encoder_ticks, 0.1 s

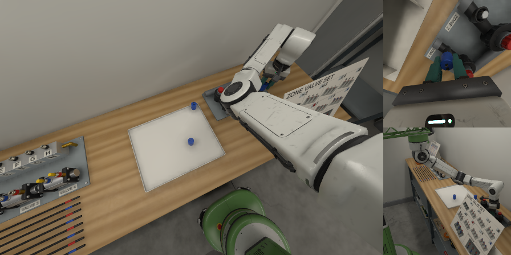R joints 6 49 65 73 -43 -97 -21, 714 -381 94, 1 0 -100, 71 70 0, 29. Torso joints 594. Base. Head -28 68. Camera 492 168 630, 33 -18 -93, -47 -88 0
2115,2609,2783,2880,1556,945,1807,29,594,0,0,2048,1729,2822

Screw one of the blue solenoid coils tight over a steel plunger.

2105,2632,2827,2874,1518,970,2079,0,594,0,0,2048,1729,2821
